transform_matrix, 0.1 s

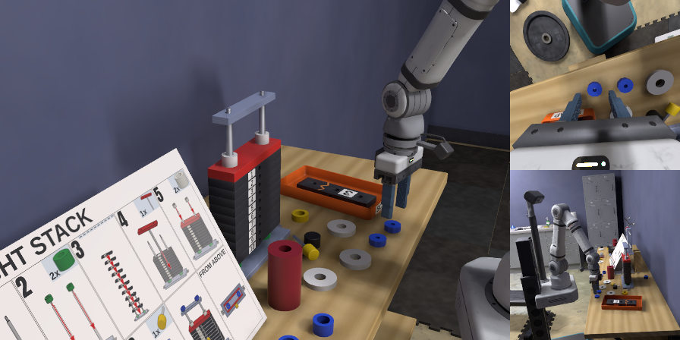R 282 -235 877, 0 0 -100, 47 88 0, 50. Camera 347 801 1378, 19 -90 -39, -98 -21 0
matrix: -0.882 0.471 0.004 0.282 0.471 0.882 -0.002 -0.235 -0.004 0.000 -1.000 0.877; gripper: 0.050

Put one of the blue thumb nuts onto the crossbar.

matrix: -0.881 0.472 0.004 0.283 0.472 0.881 -0.003 -0.236 -0.005 0.000 -1.000 0.863
